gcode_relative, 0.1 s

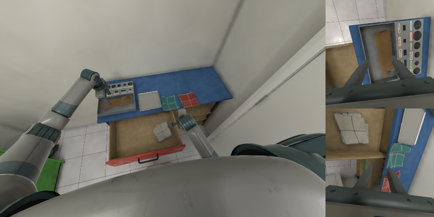R 498 -212 849, 61 -6 -79, 79 0 61, 49. L 703 264 920, 18 0 -98, 98 1 18, 78. Base. Head -12 58. Camera 122 -14 1607, 51 -11 -85, -21 -98 0

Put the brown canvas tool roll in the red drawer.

T1 G91 G1 X4.6 Y-18.9 Z2.0 A0.4 B-2.5 C0.3 S49.3
T2 G91 G1 X4.4 Y0.2 Z-6.9 A-0.2 B0.3 C0.0 S80.7
